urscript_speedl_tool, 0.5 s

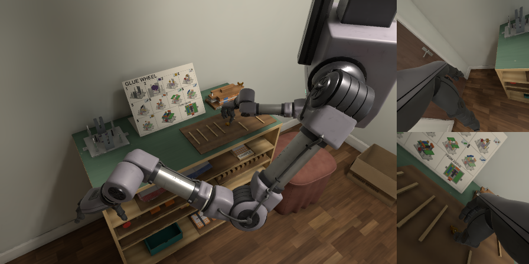R 168 899 1156, 0 100 1, -55 -1 83, 32, tips 15 23 124, 23 70 125, 5 70 125, -13 70 122, -33 71 109. L -271 697 438, 0 100 0, 96 0 -26, 96, tips 15 12 123, 26 -105 124, 5 -106 125, -16 -106 122, -40 -102 103. Base. Camera 954, 0 65 76, 100 -1 0

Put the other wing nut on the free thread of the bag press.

speedl(in_tool([-0.004, -0.005, 0.034, 0.01, 0.01, 0.02]), a=5) # right
rq_move(171) # right
set_thumb([0.000, 0.000, 0.000]) # right
set_index([0.000, 0.000, 0.000]) # right
set_middle([0.000, 0.000, 0.000]) # right
set_ring([0.000, 0.000, 0.000]) # right
set_little([0.000, 0.000, 0.000]) # right
speedl(in_tool([0.000, 0.000, 0.000, 0.00, 0.00, 0.00]), a=5) # left
rq_move(0) # left
set_thumb([0.000, 0.000, 0.000]) # left
set_index([0.000, 0.000, 0.000]) # left
set_middle([0.000, 0.000, 0.000]) # left
set_ring([0.000, 0.000, 0.000]) # left
set_little([0.000, 0.000, 0.000]) # left
set_base([0.000, 0.000, 0.000])
